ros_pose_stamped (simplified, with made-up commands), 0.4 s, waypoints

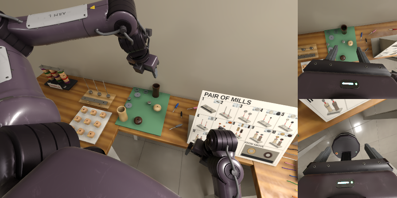R 371 -56 90, 0 0 -100, 0 -100 0, 110. L 502 298 324, 45 3 -89, 7 -100 0, 61. Base. Head 33 49. Camera 119 45 678, 54 36 -76, 55 -84 0
right_pose: {position: {x: 0.3711, y: -0.0562, z: 0.0902}, orientation: {x: 1.000, y: 0.000, z: -0.001, w: 0.001}}
right_gripper: {position: 0.1100}
left_pose: {position: {x: 0.5025, y: 0.2976, z: 0.3241}, orientation: {x: -0.972, y: -0.036, z: -0.234, w: 0.009}}
left_gripper: {position: 0.0606}
base: {forward: 0.0000, left: 0.0000, turn_left: 0.000}
head: {pan: 0.579, tilt: 0.858}

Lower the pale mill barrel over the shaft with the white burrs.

right_pose: {position: {x: 0.3710, y: -0.0562, z: 0.0902}, orientation: {x: 1.000, y: 0.000, z: -0.001, w: 0.001}}
left_pose: {position: {x: 0.5762, y: 0.3764, z: 0.2568}, orientation: {x: -0.971, y: 0.044, z: -0.233, w: -0.009}}
base: {forward: 0.0000, left: -0.0001, turn_left: 0.000}
